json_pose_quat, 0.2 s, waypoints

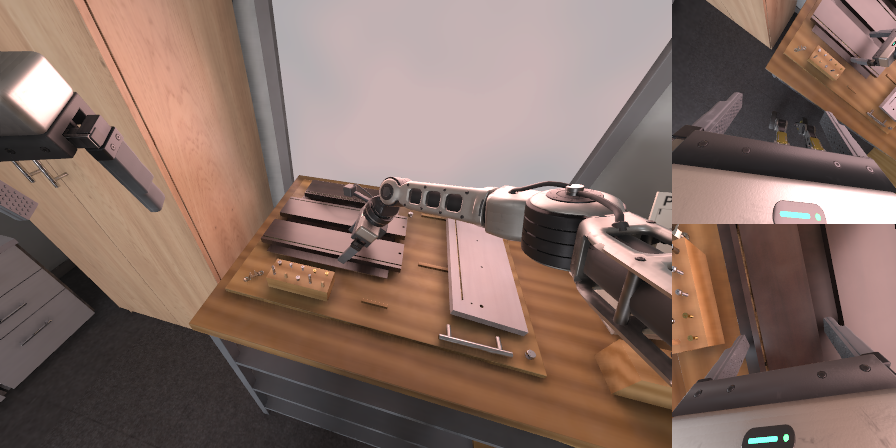R 601 -91 47, 18 45 -88, 93 -38 0, 105. L 346 210 394, 30 0 -95, 1 -100 0, 110. Base. Camera 124 -9 540, 75 -8 -66, -10 -99 0
{"right": {"position": [0.601, -0.091, 0.047], "rotation": [0.140, -0.804, -0.540, -0.206], "gripper": 0.105}, "left": {"position": [0.346, 0.210, 0.394], "rotation": [0.000, 0.989, 0.003, 0.151], "gripper": 0.110}, "base": [0.000, 0.000, 0.000]}

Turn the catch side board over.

{"right": {"position": [0.601, -0.091, 0.040], "rotation": [0.137, -0.804, -0.541, -0.205]}, "left": {"position": [0.345, 0.211, 0.394], "rotation": [0.000, 0.989, 0.001, 0.151]}}
